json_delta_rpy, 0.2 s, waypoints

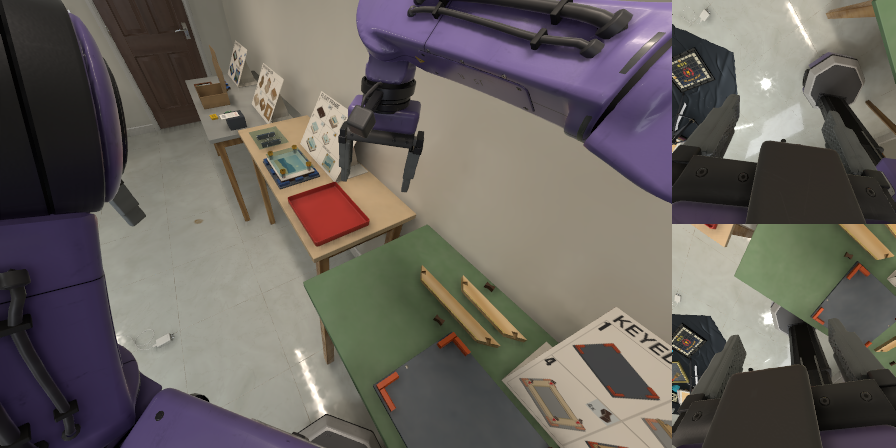R 485 60 474, 0 0 -100, 0 -100 0, 94. L 318 494 429, 0 0 -100, 0 -100 0, 94. Base. Head 17 47. Camera 126 24 730, 66 19 -73, 28 -96 0

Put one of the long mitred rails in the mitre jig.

{"right": {"position": {"x": 0.9, "y": -0.7, "z": 0.3}, "rotation": {"roll": 0.1, "pitch": -0.1, "yaw": 0.0}}, "left": {"position": {"x": 1.3, "y": -1.0, "z": 0.5}, "rotation": {"roll": 0.1, "pitch": 0.0, "yaw": 0.0}}, "base": {"forward": -0.2, "left": 0.0, "turn_left": -2.6}}
